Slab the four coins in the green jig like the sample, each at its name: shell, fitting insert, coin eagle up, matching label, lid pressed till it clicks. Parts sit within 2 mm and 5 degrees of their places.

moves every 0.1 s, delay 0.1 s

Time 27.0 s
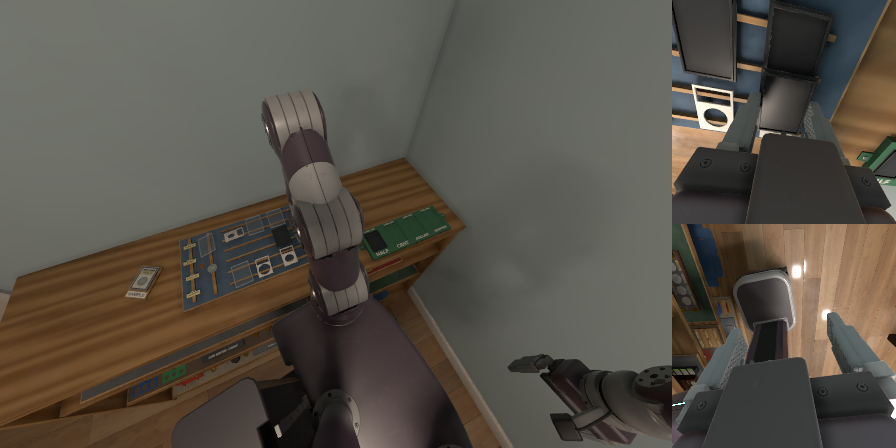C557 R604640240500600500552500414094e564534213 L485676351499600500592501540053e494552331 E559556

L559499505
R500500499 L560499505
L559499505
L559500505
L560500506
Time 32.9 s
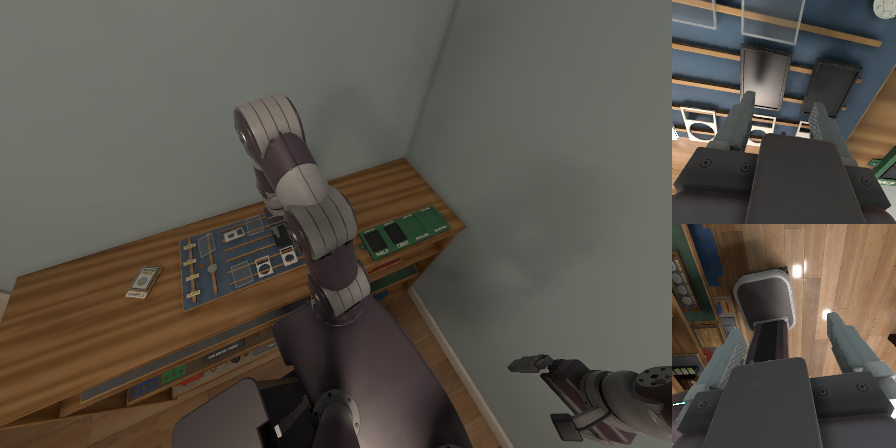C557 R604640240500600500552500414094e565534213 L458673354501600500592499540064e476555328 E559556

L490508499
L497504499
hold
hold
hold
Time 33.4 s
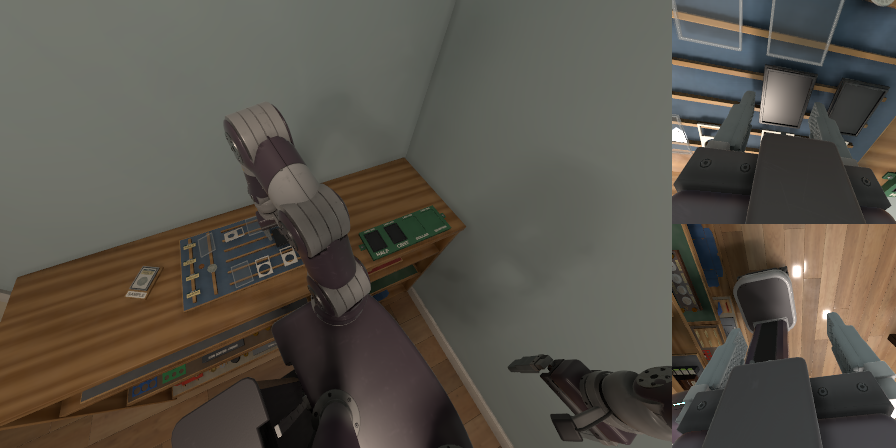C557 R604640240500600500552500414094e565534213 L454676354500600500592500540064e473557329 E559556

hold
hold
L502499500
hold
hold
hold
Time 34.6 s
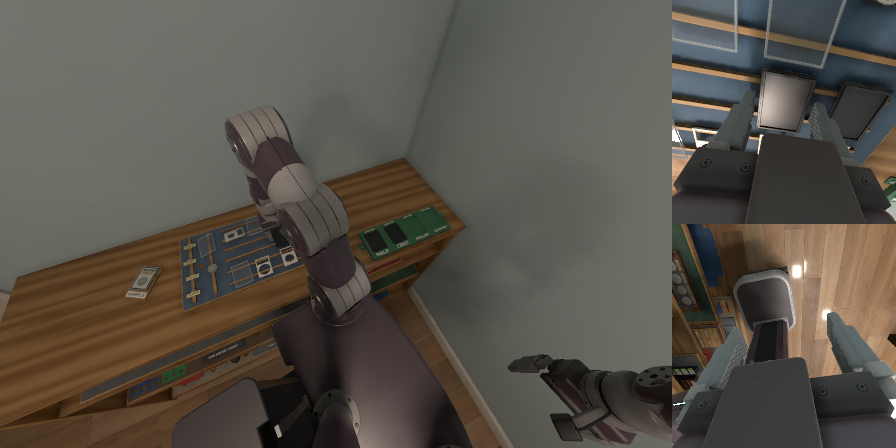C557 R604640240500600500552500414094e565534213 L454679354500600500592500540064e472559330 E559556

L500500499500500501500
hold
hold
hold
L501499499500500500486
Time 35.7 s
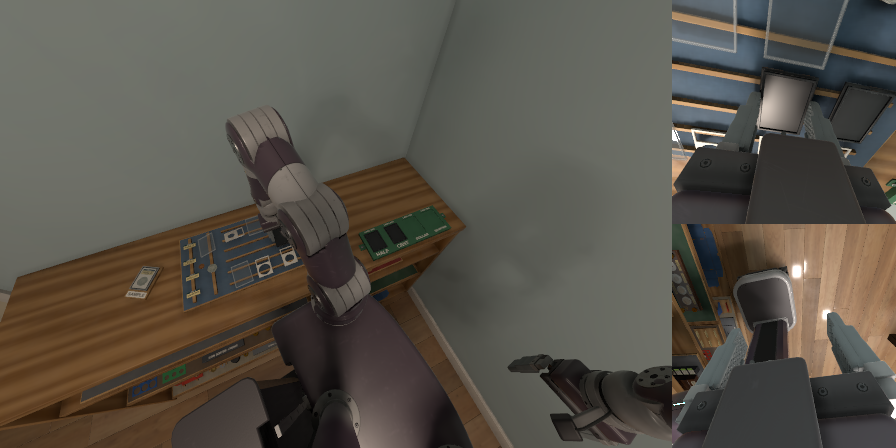C557 R604640240500600500552500414094e565534213 L454679354500600500592501540053e473559330 E559556

L501499499
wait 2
L502495499
L505491499
L516490501
L530492502
L544495504
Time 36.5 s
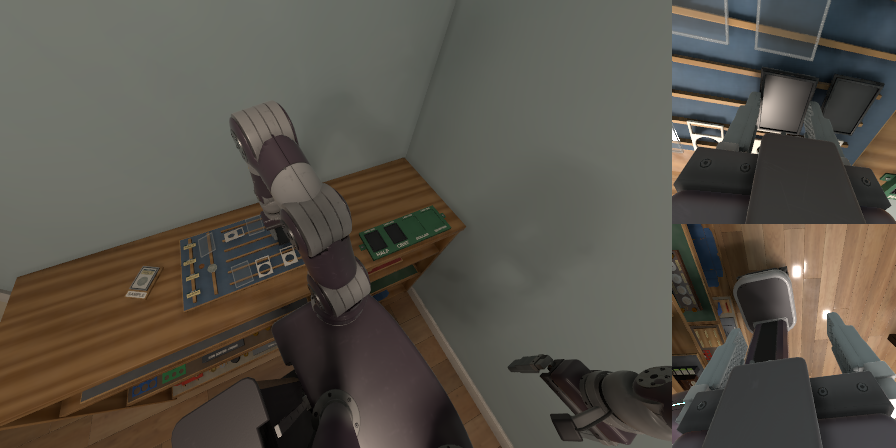C557 R604640240500600500552500414094e565534213 L461676355499600500592501540053e478556330 E559556

L554497505
L559499505
L559499505
L559499505
L559499505
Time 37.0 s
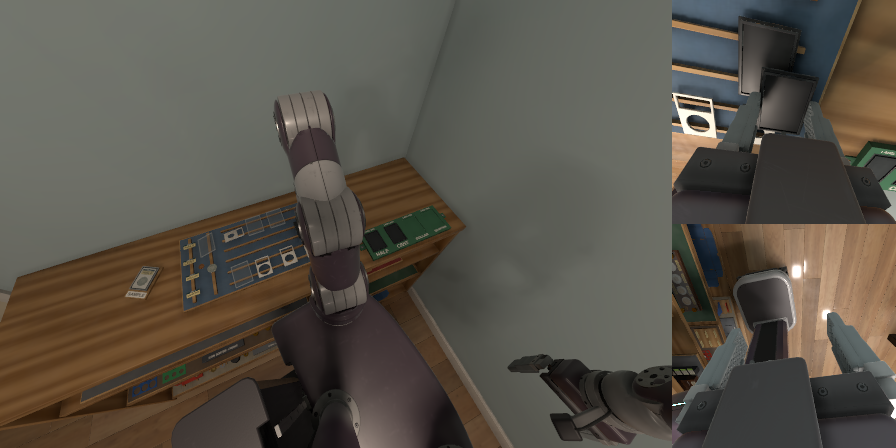C557 R604640240500600500552500414094e564534213 L489675358498600500592502540053e496553333 E559556

L560500505
L559500505
L559499505
L560499505
L560499505
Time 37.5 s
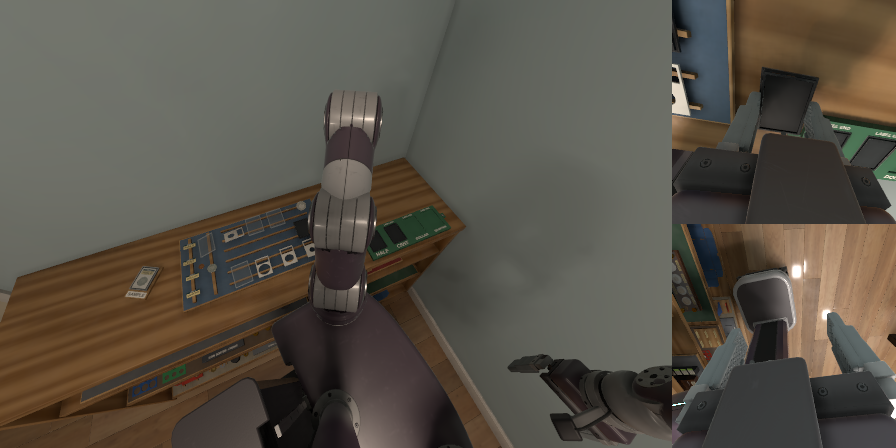C557 R604640240500600500552500414094e564534213 L519676361498600500592502540053e515554334 E559556

L560499506
L559499505
L558500505
L559499505
L559499505
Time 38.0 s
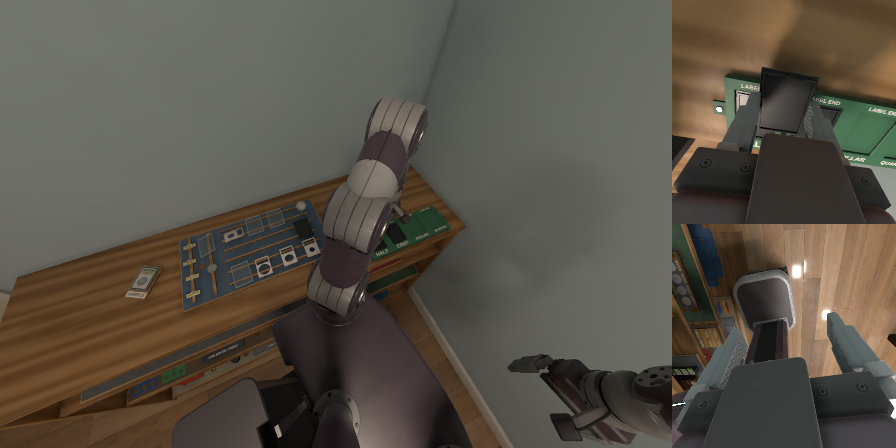C557 R604640240500600500552500414094e564534213 L549676364498600500592502540053e533558333 E559556

L560499506
L558500505
L549501504
L539502503
L524503502
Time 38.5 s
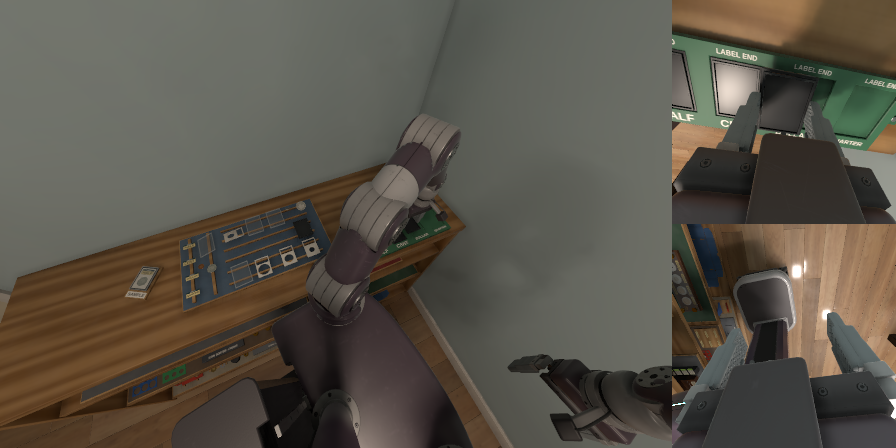C557 R604640240500600500552500414094e564534213 L576676367498600500592502540053e547566333 E559556

L511505501
L503503500500500499500
hold
hold
hold
hold
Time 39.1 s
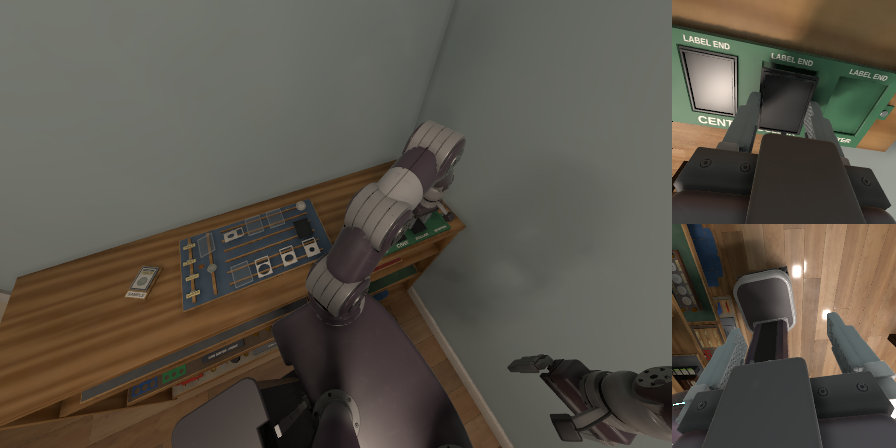C557 R604640240500600500552500414094e564534213 L579678367499600500592501540053e548568334 E559556

hold
L499499499
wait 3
L499503500
L499507500
L499508499
L499507499
L499504499
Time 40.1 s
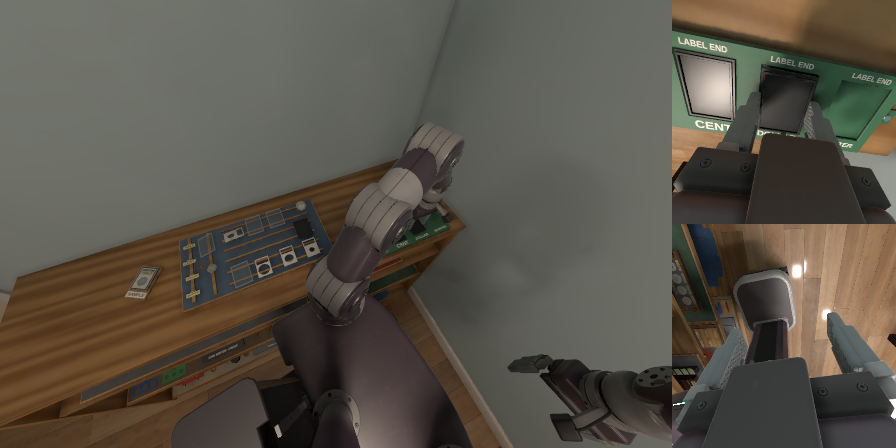C557 R604640240500600500552500414094e564534213 L579681367499600500592501540053e549570335 E559556

L500502499499500499512
hold
L499499499500500500500
hold
hold
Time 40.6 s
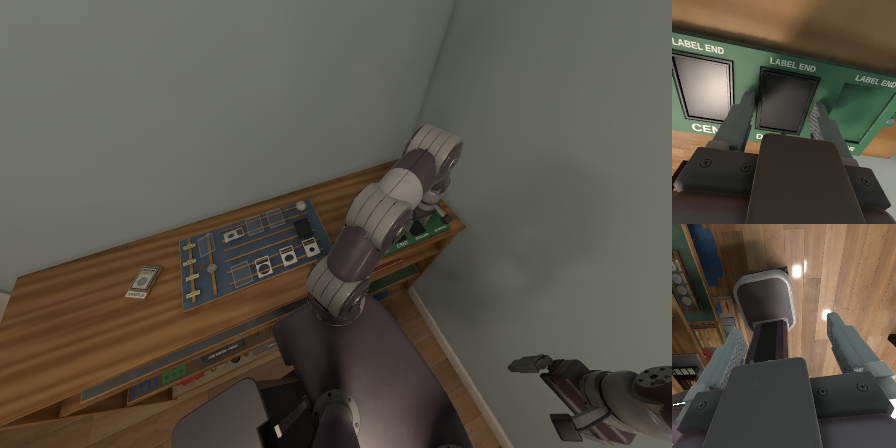C557 R604640240500600500552500414094e564534213 L579682367500600499591501540065e549571335 E559556

hold
L499495499
L496491499
L487485499
L476481498
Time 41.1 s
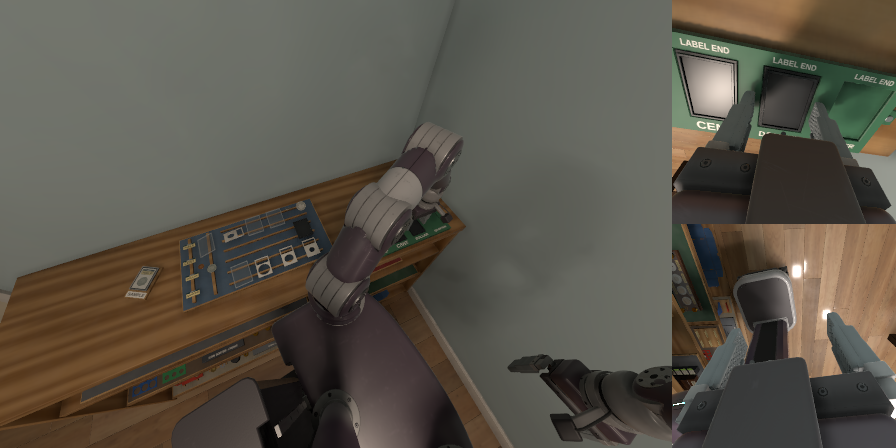C557 R604640240499600500552500414094e564534213 L577679367500600499592501540065e547568334 E559556

L463480498
L452482498
L445485498
L444488497
L443491497
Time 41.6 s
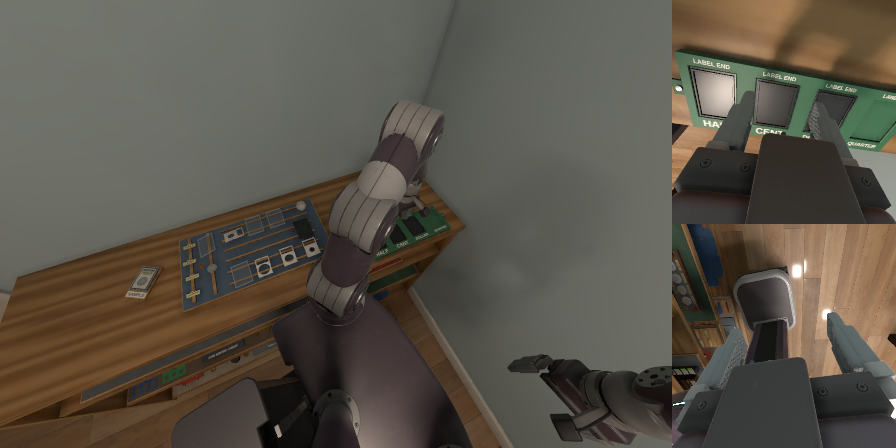C557 R604640240499600500552500414094e564534213 L553670366501600499592500540065e532556332 E559556

L444493497
L444495497
L443496497501500501500
L442497497
L442498497
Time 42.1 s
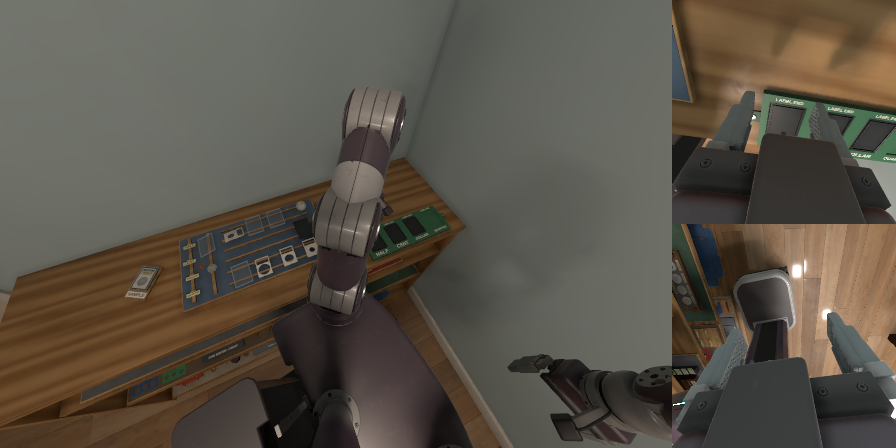C557 R604640240499600500552500414094e564534213 L524668365501600500592499540065e515551331 E559556

L443500497
L443501497
L443502497
L442503497
L443506497
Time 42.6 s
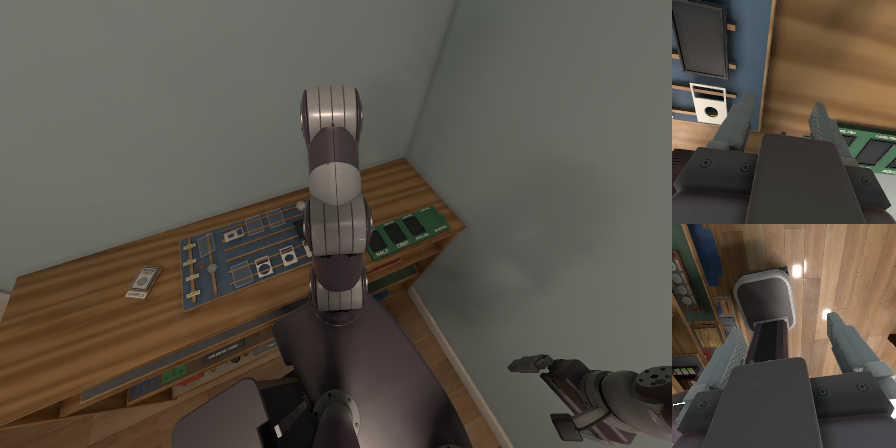C557 R604640240499600500552500414094e564534213 L495669364501600500592499540065e499550331 E559556

L445509497
L453511498
L464512498
L479511499
L491509499
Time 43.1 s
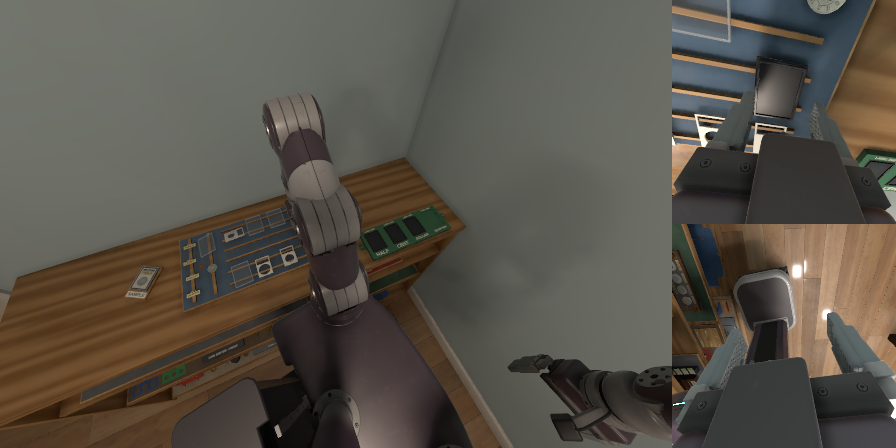C557 R604640240500600500552500414094e565534213 L474675363501600500592499540065e486556333 E559556

hold
L500501499
hold
hold
hold
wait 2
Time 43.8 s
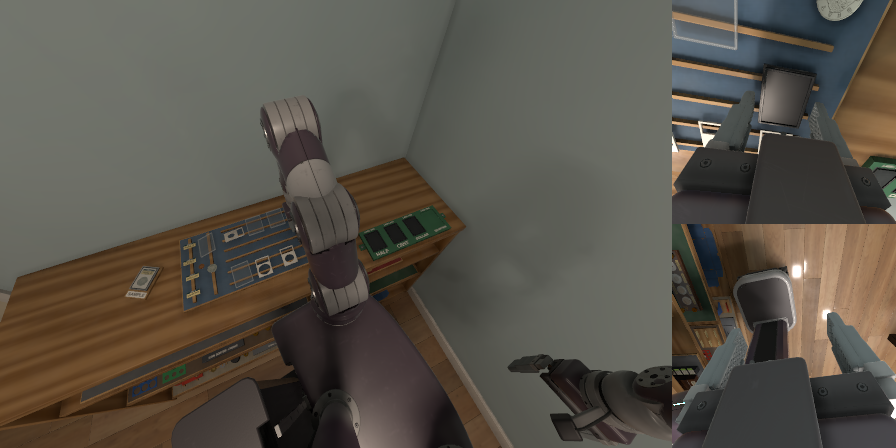C557 R604640240500600500552500414094e564534213 L473676363500600500592500540065e486557334 E559556

hold
L501502499
L501505499
L501506499
L500505500501500501500
L500503500
L500501499
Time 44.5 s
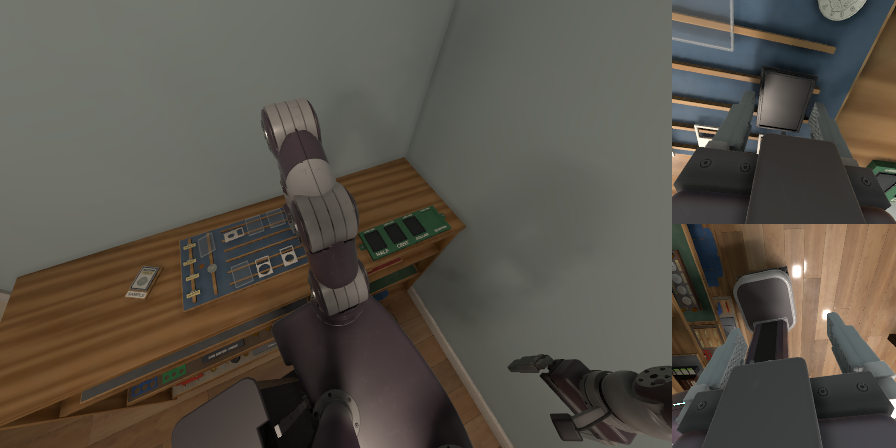C557 R604640240500600500552500414094e565534213 L474679363499600500592500540065e485558335 E559556

hold
hold
hold
L501499499500500500485
hold
hold
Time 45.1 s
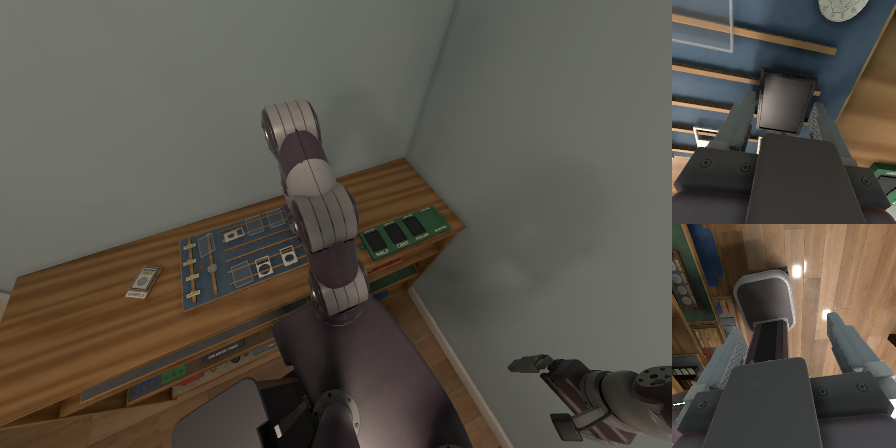C557 R604640240500600500552500414094e565534213 L474679363499600500592500540052e485559335 E559556

hold
hold
L500500499500500500497
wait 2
L501496499
L505492500
L516490501
L529491502
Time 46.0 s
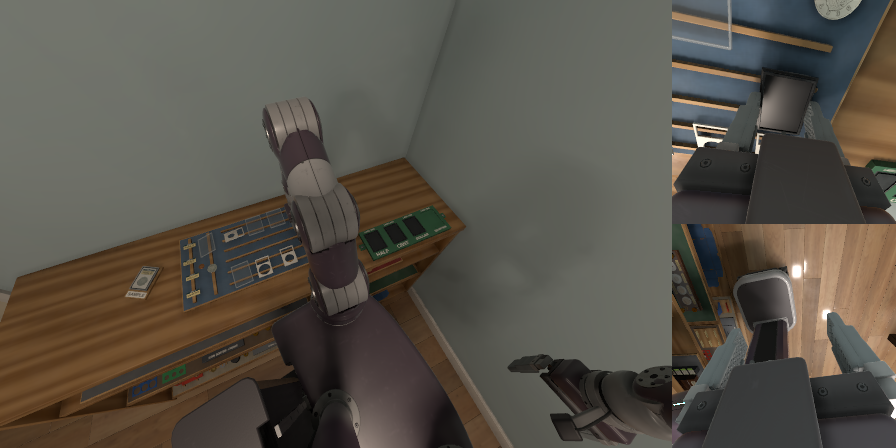C557 R604640240500600500552500414094e565534213 L476677363499600500592501540053e488557335 E559556

L544494503
L554497505
L559499505
L560499505
L560499505
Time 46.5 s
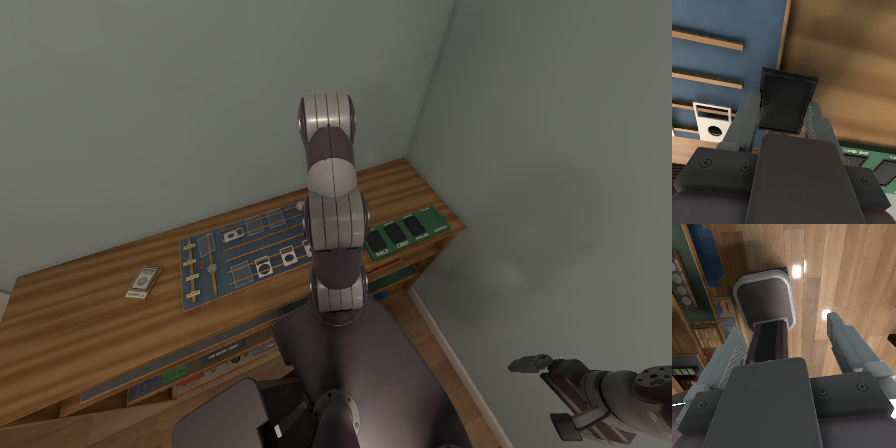C557 R604640240500600500552500414094e564534213 L506675366498600500592502540053e504555336 E559556

L559499505
L559499505
L559499505
L559499505
L559499505
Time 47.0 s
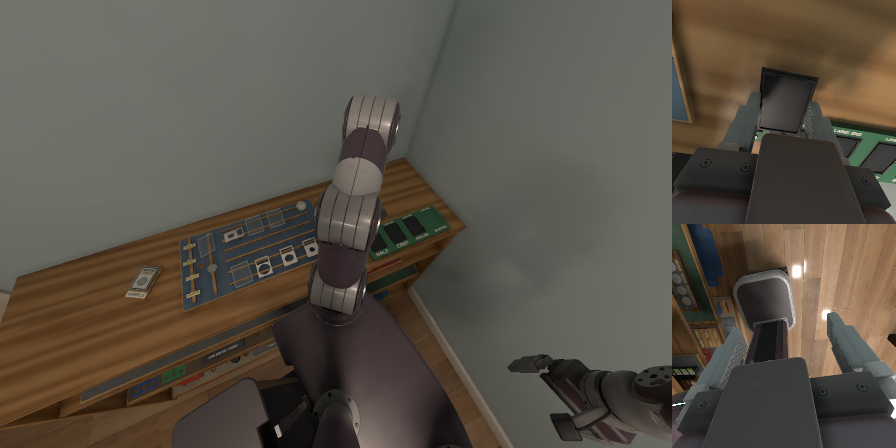C557 R604640240500600500552500414094e564534213 L533675369498600500592502540053e523557336 E559556

L559499504
L560499505
L559500505
L558499505
L559499505
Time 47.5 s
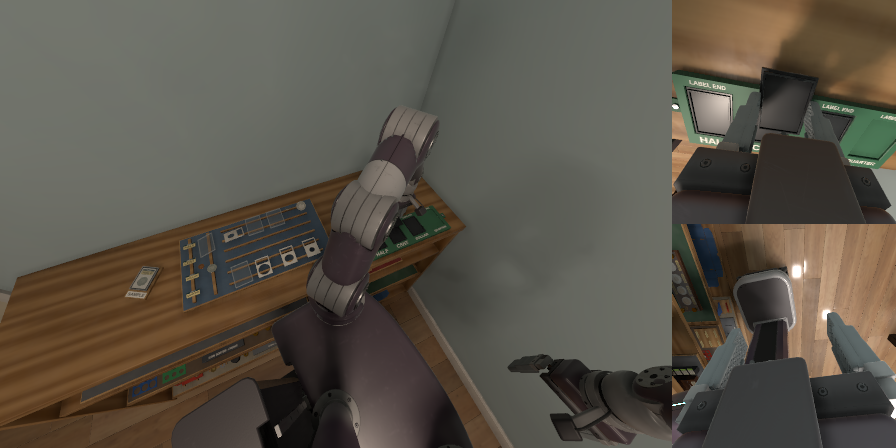C557 R604640240500600500552500414094e564534213 L563676372498600500592502540053e539564336 E559556

L558499505
L559499505
L557499505
L549500504
L539502503
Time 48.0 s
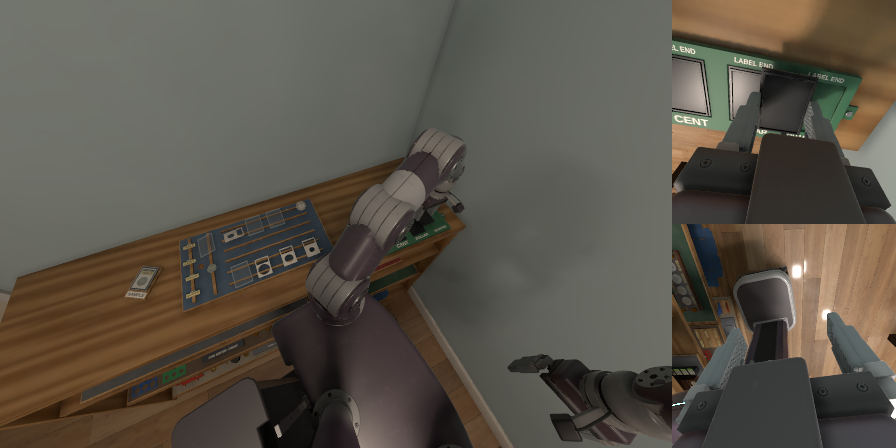C557 R604640240500600500552500414094e564534212 L592676375498600500591502540053e554576336 E559556

L524504502
L511505501
L503503501
hold
hold
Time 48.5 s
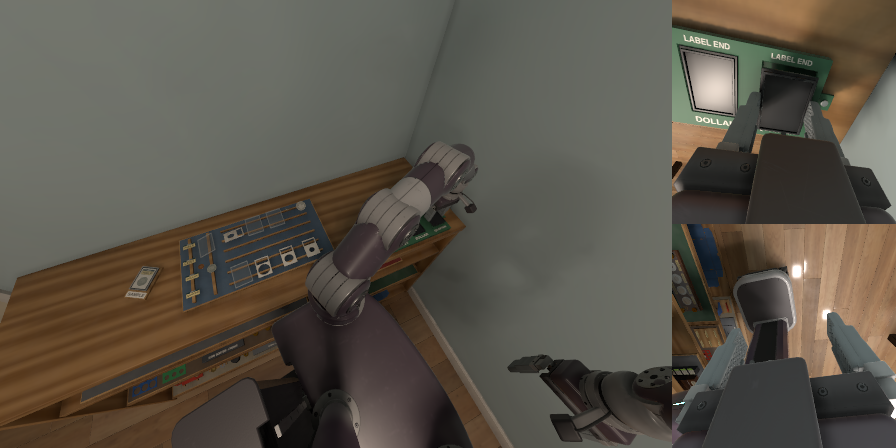C557 R604640240500600500552500414094e564534212 L599678376499600501591501540053e558581336 E559556

hold
hold
hold
L498499499
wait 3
L500503500
L500507499499500499500
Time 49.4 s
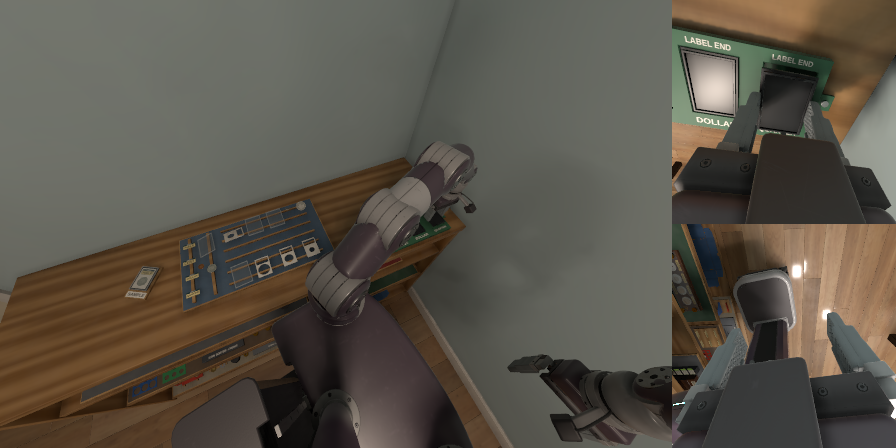C557 R604640240500600500552500414094e564534213 L598678376499600501592501540053e558581336 E559556

L500509499
L499507499
L499503499
L499501499500500500512
hold
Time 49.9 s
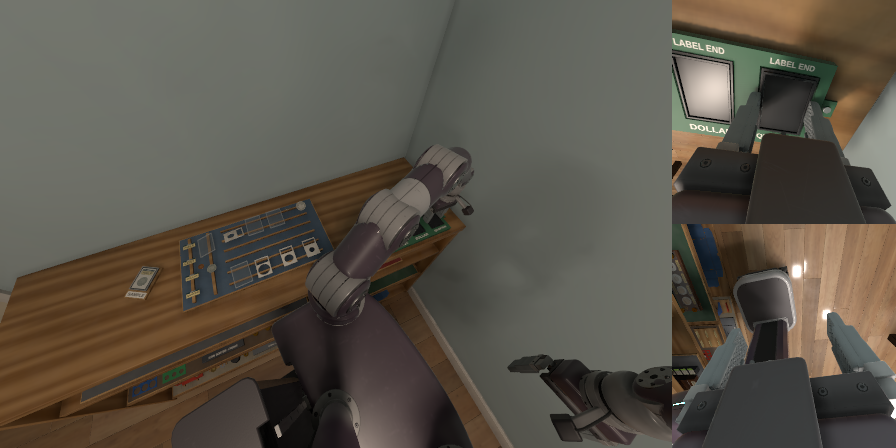C557 R604640240500600500552500414094e564534212 L598682376500600500592500540055e558584337 E559556

hold
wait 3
L498495499
L495491498
L487485495
L476482492500500500492
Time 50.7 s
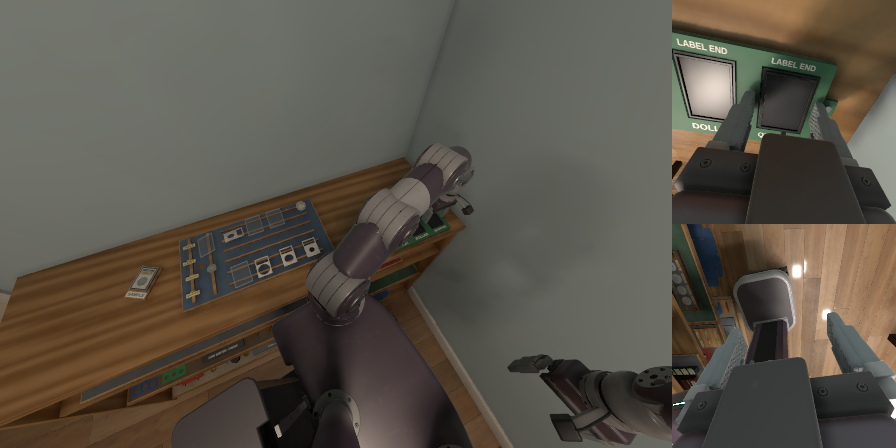C557 R604640240499600500552500414094e564534212 L597680375500600500592501540065e556580336 E559556

L463482488
L452484485
L447486484
L446489483
L446492483500500501500
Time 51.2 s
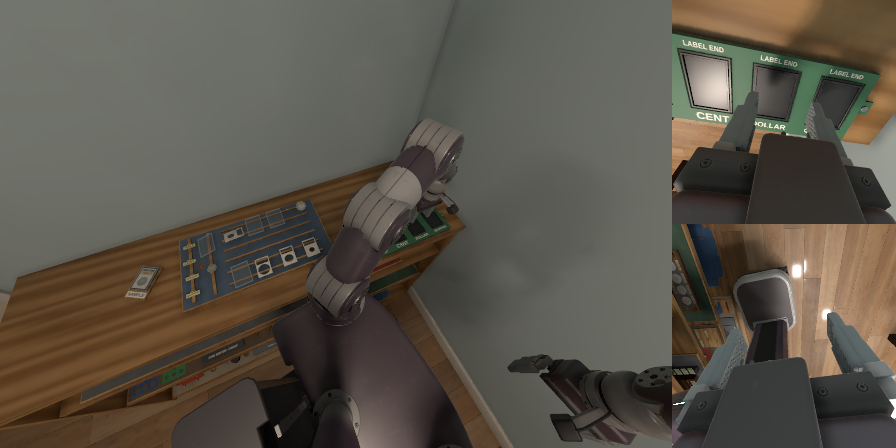C557 R604640240499600500552500414094e564534213 L576672369501600500592500540057e543562332 E559556

L446493483
L445494483
L445495483
L445496483
L445496482
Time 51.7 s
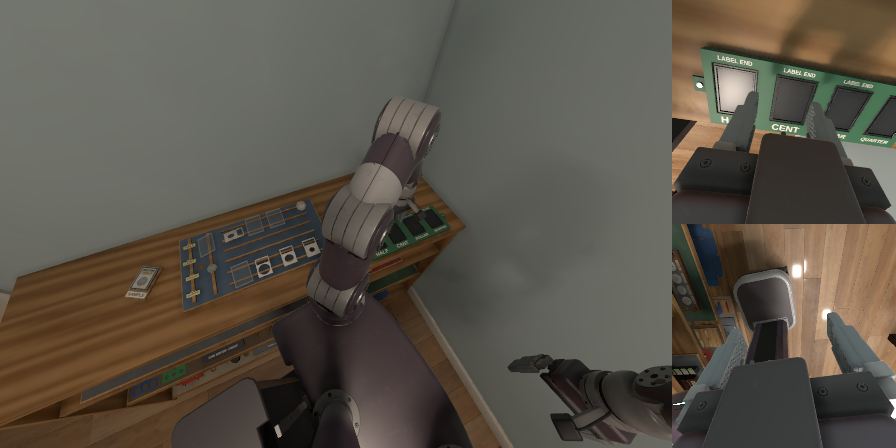C557 R604640240499600500552500414094e564534213 L548669360501600500592499540057e527552327 E559556

Re500501500 L445497482e472486494
L445498483
L445499483
L445499483
L445500482
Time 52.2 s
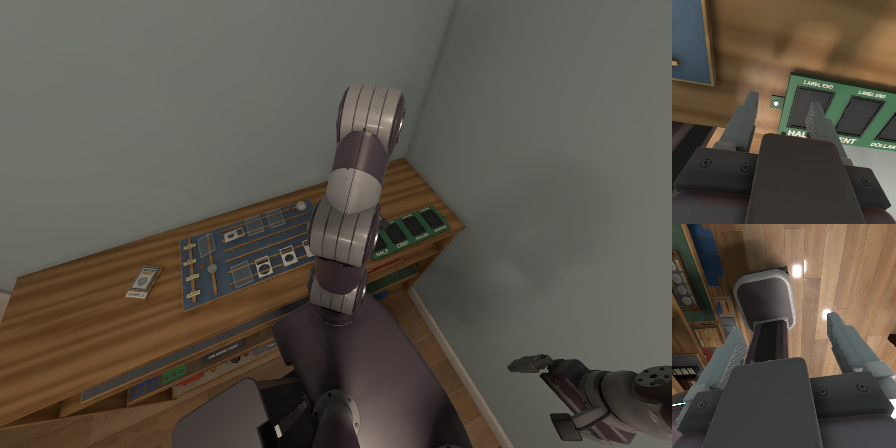C557 R604641240499600500552500414094e564534213 L520668352501600500592499540057e512547324 E559556

L445500483
L445501483
L444502482
L445504482
L445505483
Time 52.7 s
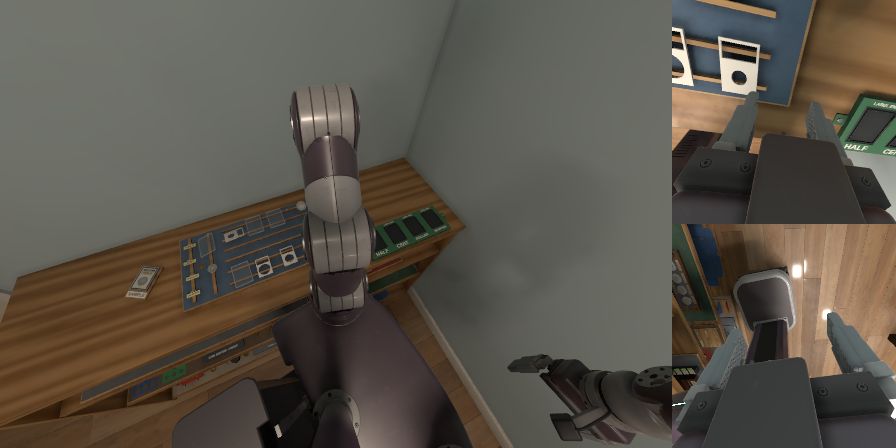C557 R604640240499600500552500414094e564534213 L492669343501600500592499540057e495546320 E559556

L445506483
L447508483
L455510485
L465511488
L478510493
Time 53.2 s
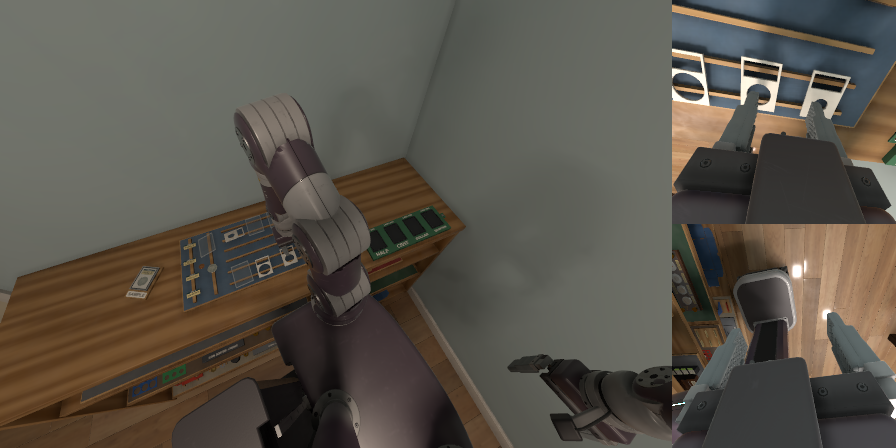C557 R604640240500600500552500414094e565534213 L467673335501600500592499540057e479550318 E559556

L489508497
L497504498
hold
hold
hold
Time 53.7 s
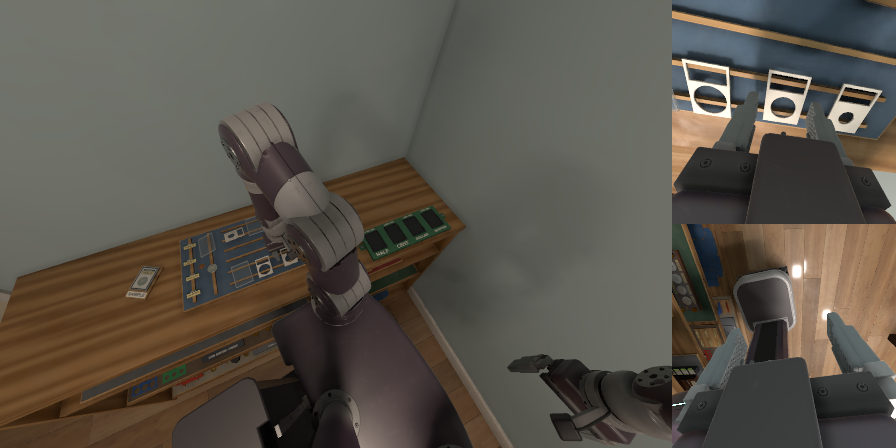C557 R604640240500600500552500414094e564534213 L463676334500600500592500540057e476552319 E559556

L500500500
hold
L501504500
L501507501
L501508501
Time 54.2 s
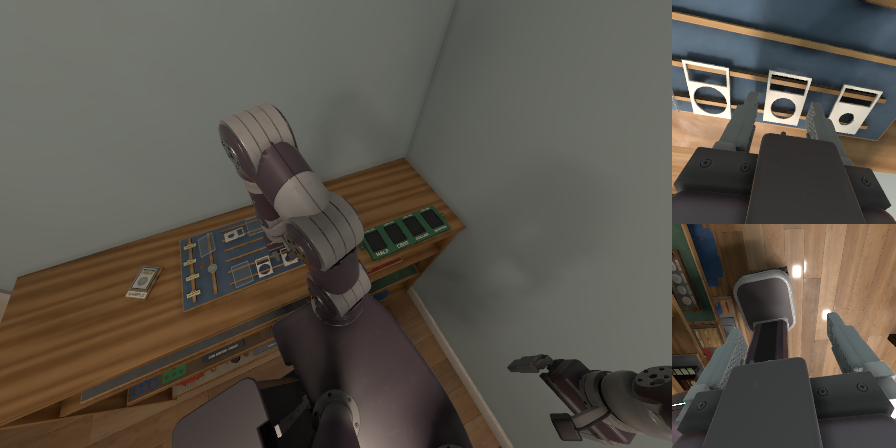C557 R604640240500600500552500414094e564534213 L463677334500600500592500540057e475554321 E559556

L500506500
L501504499
L501502499
hold
hold
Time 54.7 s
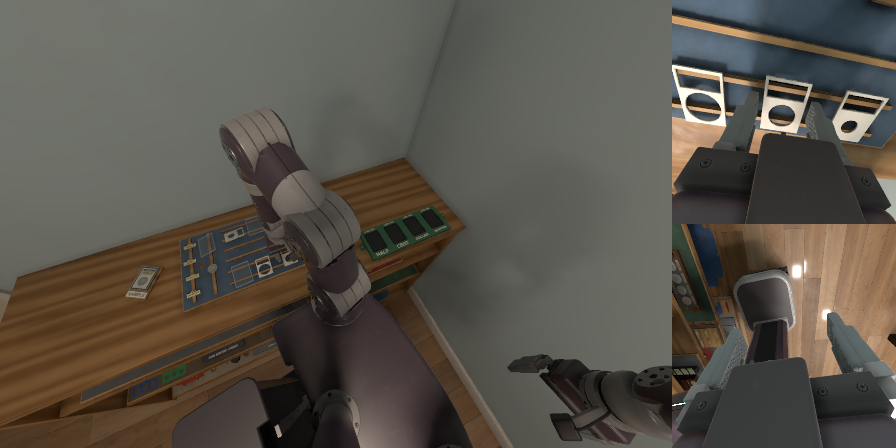C557 R604640240500600500552500414094e565534213 L463680335500600500592500540057e474555322 E559556

hold
hold
hold
L501499499
hold
hold
hold
L501499500500500500488
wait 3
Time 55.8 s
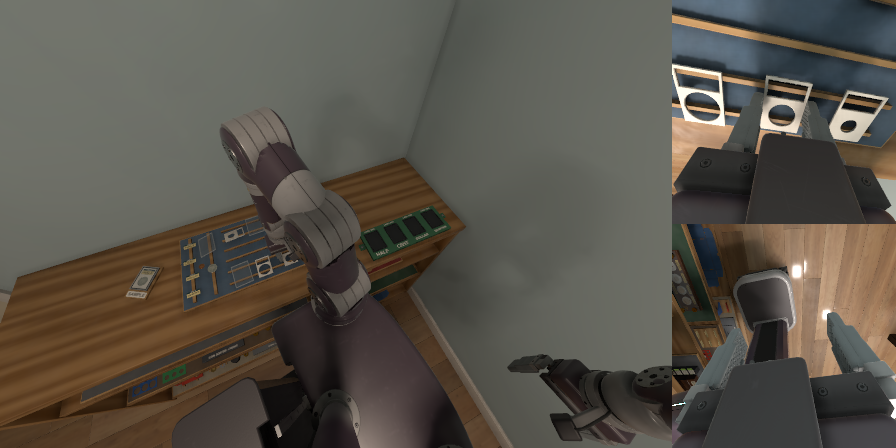C557 R604640240500600500552500414094e564534213 L463680335500600500592500540047e475555322 E559556

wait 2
L501496499
L503492500
L513489502
L524489504
L537492507
L548496509
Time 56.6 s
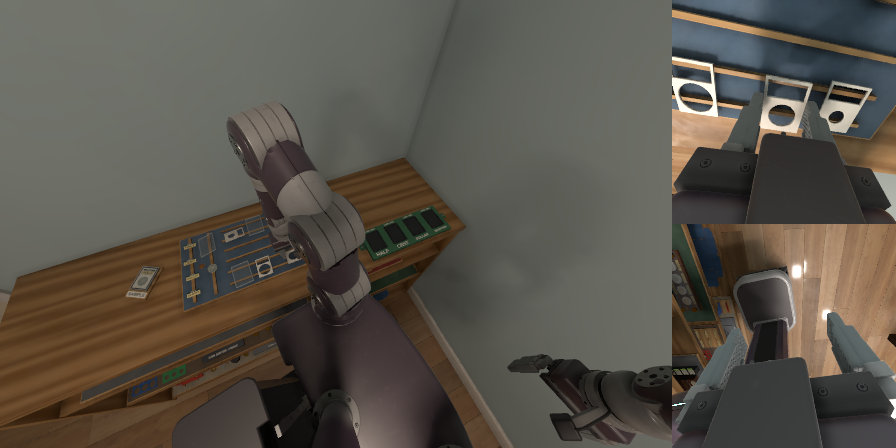C557 R604640240500600500552500414094e565534213 L470676336500600500592500540047e483551322 E559556

L553499510
L553500510
L553500510
L553500510
L554500510
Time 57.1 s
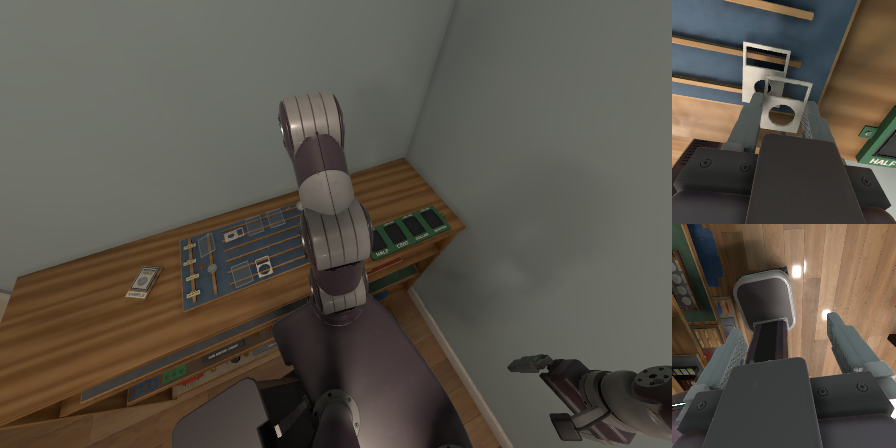C557 R604640240500600500552500414094e564534213 L496676341499600499592501540047e501550326 E559556

L554499510
L554499509
L553500509
L553500510
L552500510
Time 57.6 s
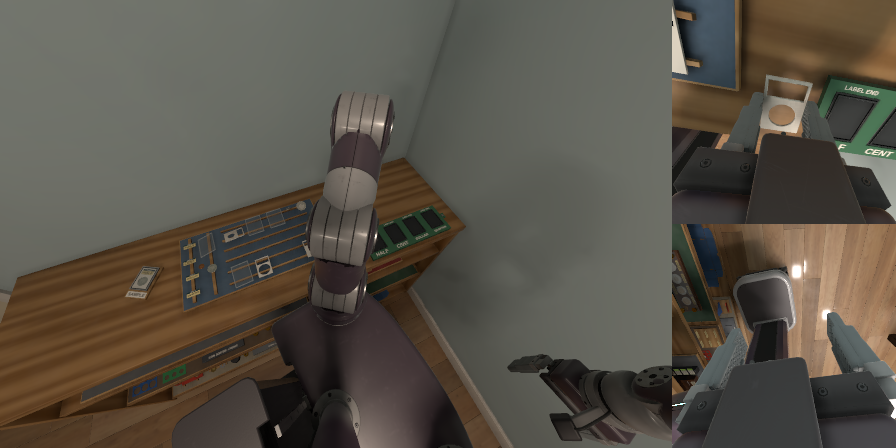C557 R604640240500600500552500414094e564534213 L523676347499600500592501540047e519552328 E559556

L545501508
L536504506
L521506503
L509506501
L502504500
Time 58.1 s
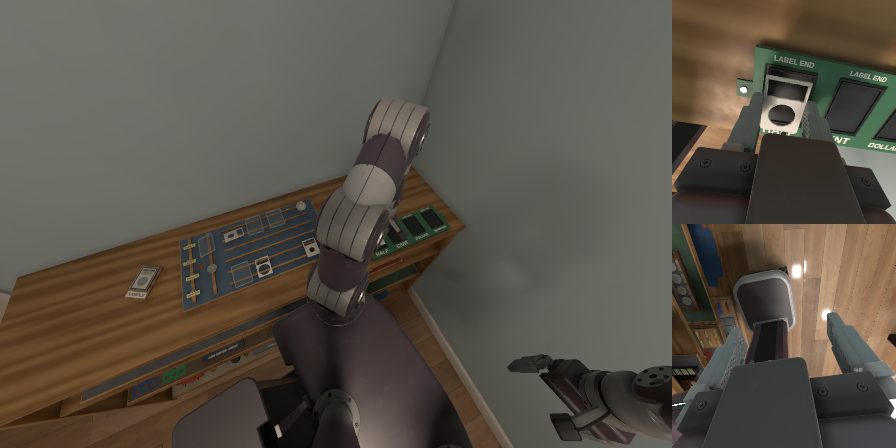C557 R604641240500600500552500414094e564534213 L540678350499600500592501540047e529556329 E559556

hold
hold
L500499499
hold
L500502499
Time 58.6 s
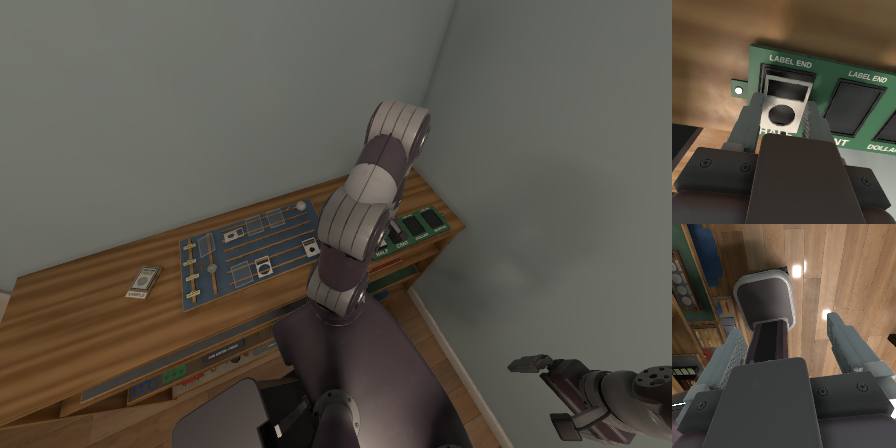C557 R604641240500600500552500414094e564534213 L541679350500600500592500540047e529556329 E559556

L499505499
L499506499
L499504499
L499502499
L500501499
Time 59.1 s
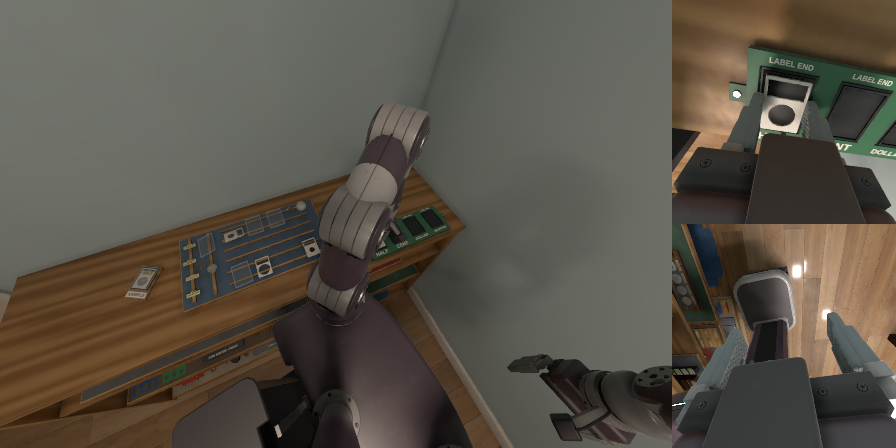C557 R604641240500600500552500414094e564534213 L540681350500600500592500540047e530558331 E559556

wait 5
L499500500
hold
hold
L499500499
hold
L499500499500500500509
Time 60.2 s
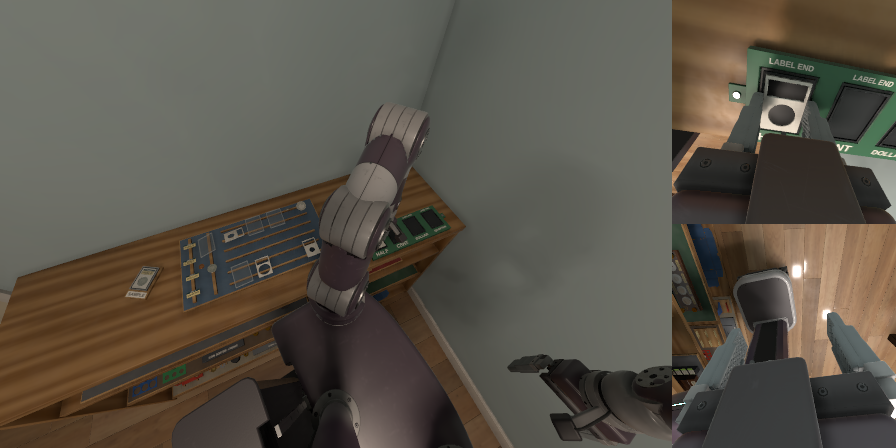C557 R604641240500600500552500414094e564534213 L540681350500600500592500540047e530558331 E559556

hold
hold
hold
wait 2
L499495499
L496490499
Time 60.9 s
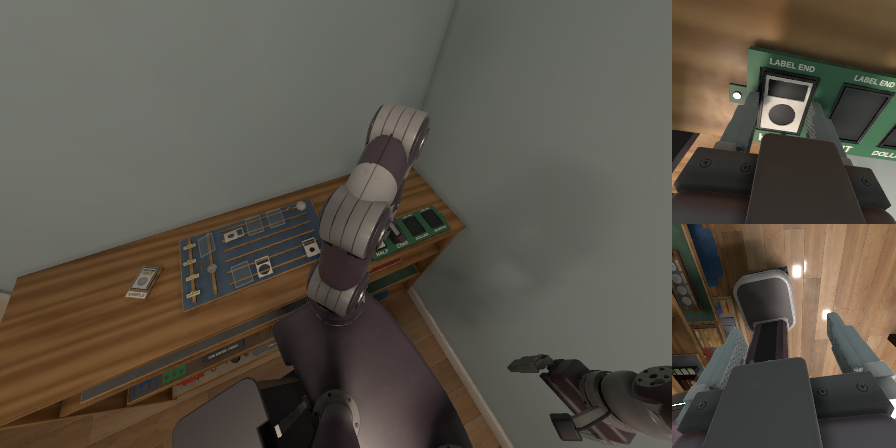C557 R604641240500600500552500414094e564534213 L540682350500600500592500540056e529558331 E559556

L487485498
L477481496
L464481494
L453483493
L446488493
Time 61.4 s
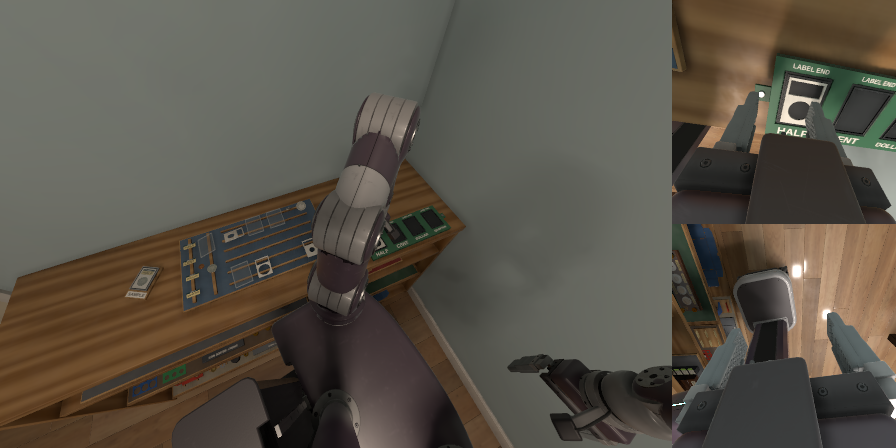C557 R604641240499600500552500414094e564534213 L529673349500600500592500540056e518550326 E559556

L444492493
L444496492
L444498492
L444501492
L446505492
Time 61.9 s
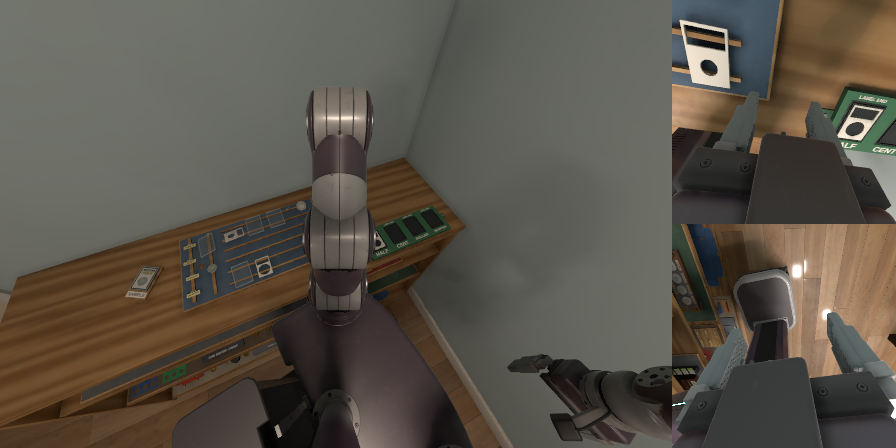C557 R604640240499600500552500414094e564534213 L501670345501600500592499540056e500547323 E559556

L454509493
L464512495
L478511496
L490508498
L497504499
